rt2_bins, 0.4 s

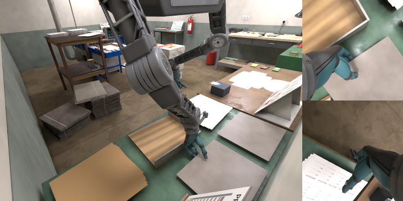R 227 -346 918, -83 -1 -56, 56 -10 -82, 72, tips 15 -12 123, 15 106 124, 6 43 75, -10 41 67. L -200 7 855, -76 0 -65, -65 -1 76, 28, tips 15 -26 125, 24 -69 126, 6 -68 126, -10 -40 66. Base. Camera -438 484 1465, 67 -53 -51, -64 -77 -4

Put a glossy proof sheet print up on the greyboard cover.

0 128 128 128 128 128 128 65 128 128 128 128 128 128 128 128 128 128 128 128 127 127 139 128 139 128 203 128 123 128 128 128 128 128 129 128 128 128 128 128 128 128
